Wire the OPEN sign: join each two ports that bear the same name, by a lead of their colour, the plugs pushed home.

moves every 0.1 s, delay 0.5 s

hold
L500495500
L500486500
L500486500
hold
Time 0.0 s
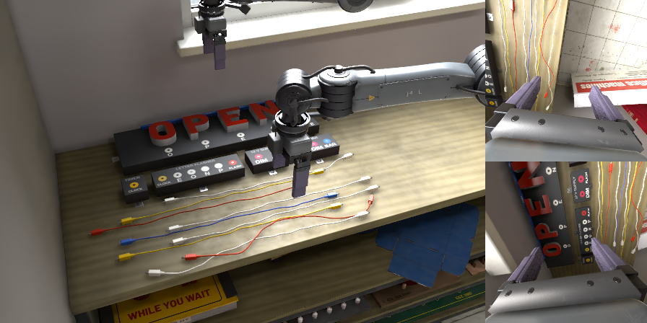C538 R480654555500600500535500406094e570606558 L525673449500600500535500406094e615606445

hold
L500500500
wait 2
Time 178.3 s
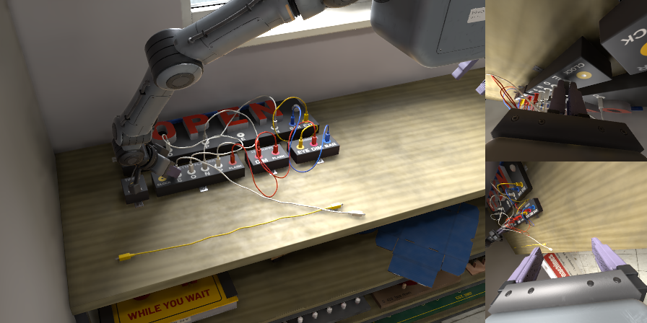C538 R658670550447585495584553512094e733601493 L451724518542576549423501564011e468607460

hold
L498498499500500500504
L494489493
L489477487499500501500
L485464484495500504500
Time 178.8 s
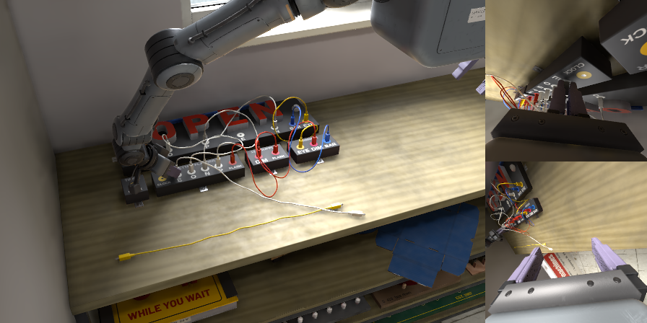C538 R658670550447585495584553512094e733601493 L451724518541577550423500564011e468607460

L488456486491500507500
L500455490488500510500
L514459492487500510500
L531471493487501510500
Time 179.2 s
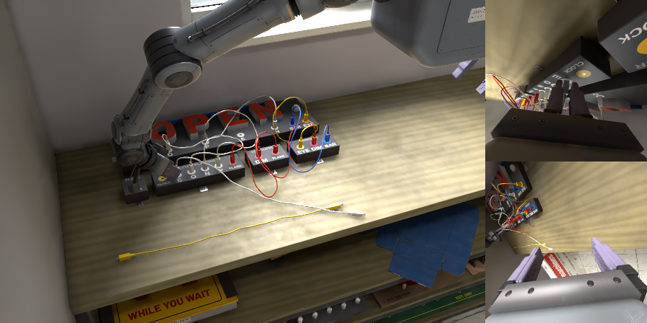C538 R658670550447585495584553512094e733601493 L450722517541577550423500564017e467605459

L544485495486501510500
L551495497487500510500
L551500497488501510500
L551503496490503507500
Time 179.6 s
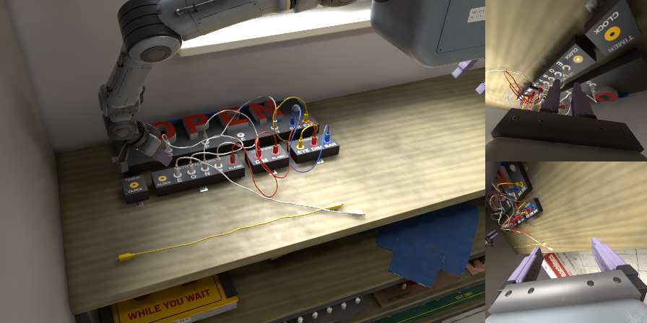C538 R657670550447585495584553512094e733601493 L446705511532586540422500563025e460584448

L552503497493506503500
L553504496498510497500
L554505494502513492500e500506506
L553507492504515490500e500505506
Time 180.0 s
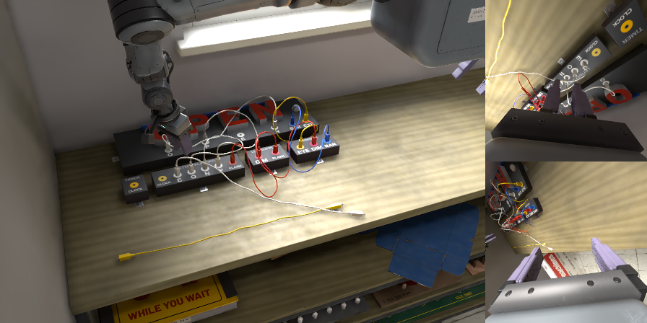C538 R658670550447585495584553512094e733601493 L463696508518596521423500563025e459575442

L552509493504515489500e501510506
L553512491504515489500
L553514490504514490500
L552515489504515490500
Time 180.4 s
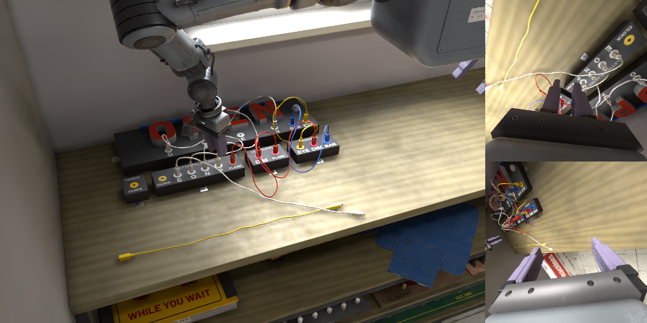C538 R658670550447585495584553512094e733601493 L486697507514598510429503570025e459580446

L551516488504515489500
L550517487504514489500
L549517487504514490500
L550517488504515490500e511528519
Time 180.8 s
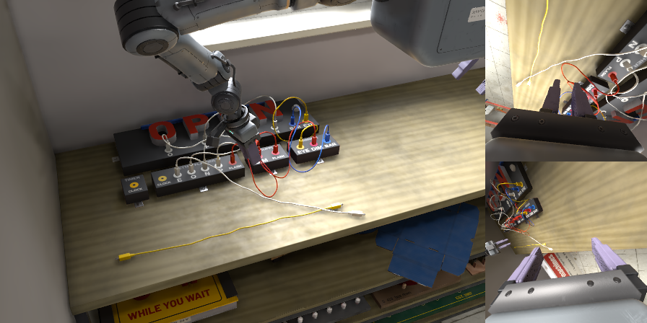C538 R658670550447585495584553512094e733600493 L510701503531594511447508585025e460584449

L550517489504515490500e513529521
L549517488504515490500e516530520
L549517487504514490500e519531519
L549517487504514490500
